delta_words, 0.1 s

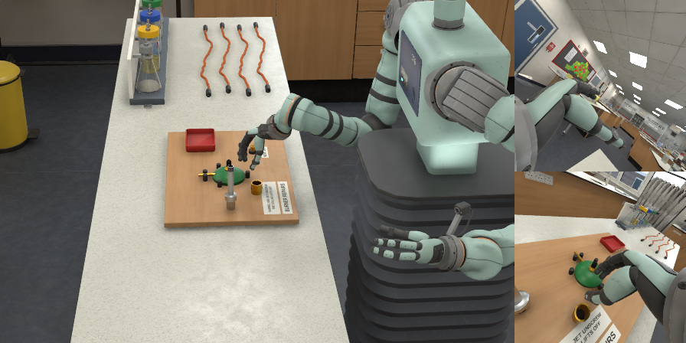R -8 1053 1845, -30 94 -18, -49 0 87, 34, tips 13 16 105, 20 63 105, 6 63 105. L 229 853 1233, -95 -11 29, 25 30 92, 81, tips 13 10 103, 18 -89 104, 3 -89 105. Base. Camera 1145, 1 51 86, 100 -1 0

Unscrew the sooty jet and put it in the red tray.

R left 17 up 1 away 14 tipaway 3 cw 2 tipright 5 close 9t500505500i500495500m500495500 L away 1 tipaway 0 B500500500
